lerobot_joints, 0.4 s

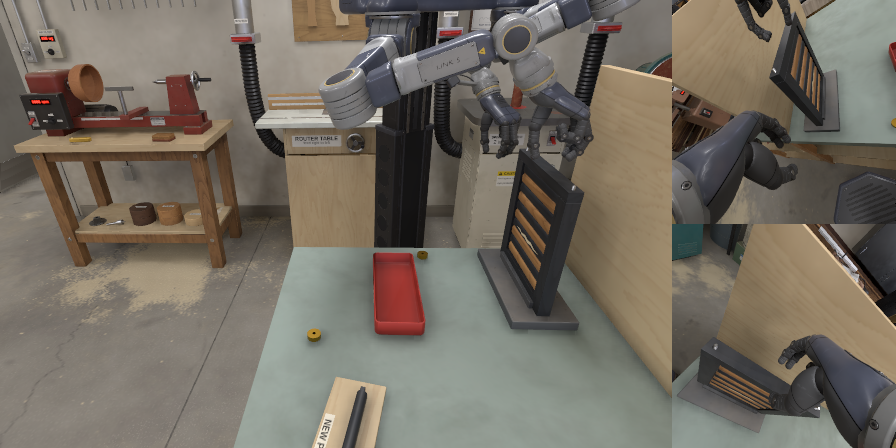R joints 48 76 -73 100 84 -73 -10, 486 -114 325, 0 -1 -100, 54 84 0, 45, tips 15 17 124, 24 77 125, 6 77 126, -10 41 66, -21 39 60. L joints -14 106 -116 132 65 -92 149, 253 3 247, -1 0 -100, -100 0 1, 33, tips 15 -23 124, 23 -71 125, 6 -70 125, -10 -41 66, -22 -39 59. Torso joints 691. Base. Camera 944 -838 578, -78 42 -47, 48 87 -3
{"right_j1.pos": 48.1, "right_j2.pos": 75.7, "right_j3.pos": -72.6, "right_j4.pos": 100.2, "right_j5.pos": 83.8, "right_j6.pos": -72.7, "right_j7.pos": -9.5, "right_grip.pos": 47, "right_thumb_x.pos": 14.7, "right_thumb_y.pos": 16.6, "right_thumb_z.pos": 124.3, "right_index_x.pos": 23.8, "right_index_y.pos": 76.9, "right_index_z.pos": 125.2, "right_middle_x.pos": 6.0, "right_middle_y.pos": 77.2, "right_middle_z.pos": 125.6, "right_ring_x.pos": -9.9, "right_ring_y.pos": 40.6, "right_ring_z.pos": 66.5, "right_little_x.pos": -21.4, "right_little_y.pos": 38.7, "right_little_z.pos": 59.9, "left_j1.pos": -14.4, "left_j2.pos": 105.6, "left_j3.pos": -115.5, "left_j4.pos": 131.9, "left_j5.pos": 64.5, "left_j6.pos": -91.9, "left_j7.pos": 149.4, "left_grip.pos": 34, "left_thumb_x.pos": 14.9, "left_thumb_y.pos": -22.5, "left_thumb_z.pos": 124.1, "left_index_x.pos": 23.4, "left_index_y.pos": -70.8, "left_index_z.pos": 125.4, "left_middle_x.pos": 6.3, "left_middle_y.pos": -70.5, "left_middle_z.pos": 125.3, "left_ring_x.pos": -9.6, "left_ring_y.pos": -40.5, "left_ring_z.pos": 66.1, "left_little_x.pos": -21.8, "left_little_y.pos": -39.5, "left_little_z.pos": 59.1, "t1.pos": 690.9, "forward.pos": 0.0, "left.pos": 0.0, "turn_left.pos": 0.0}

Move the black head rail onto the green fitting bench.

{"right_j1.pos": 48.3, "right_j2.pos": 75.1, "right_j3.pos": -73.0, "right_j4.pos": 100.2, "right_j5.pos": 83.3, "right_j6.pos": -72.3, "right_j7.pos": -9.7, "right_grip.pos": 45, "right_thumb_x.pos": 14.7, "right_thumb_y.pos": 19.2, "right_thumb_z.pos": 124.3, "right_index_x.pos": 23.8, "right_index_y.pos": 74.4, "right_index_z.pos": 125.1, "right_middle_x.pos": 6.0, "right_middle_y.pos": 74.2, "right_middle_z.pos": 125.7, "right_ring_x.pos": -10.0, "right_ring_y.pos": 40.7, "right_ring_z.pos": 66.0, "right_little_x.pos": -20.9, "right_little_y.pos": 39.1, "right_little_z.pos": 59.5, "left_j1.pos": -14.3, "left_j2.pos": 105.8, "left_j3.pos": -115.3, "left_j4.pos": 132.0, "left_j5.pos": 64.6, "left_j6.pos": -91.9, "left_j7.pos": 149.2, "left_grip.pos": 35, "left_thumb_x.pos": 15.0, "left_thumb_y.pos": -22.6, "left_thumb_z.pos": 124.1, "left_index_x.pos": 23.3, "left_index_y.pos": -70.7, "left_index_z.pos": 125.4, "left_middle_x.pos": 6.3, "left_middle_y.pos": -70.4, "left_middle_z.pos": 125.3, "left_ring_x.pos": -9.7, "left_ring_y.pos": -40.6, "left_ring_z.pos": 65.5, "left_little_x.pos": -21.6, "left_little_y.pos": -39.5, "left_little_z.pos": 59.1, "t1.pos": 690.8, "forward.pos": 0.0, "left.pos": 0.0, "turn_left.pos": 0.0}
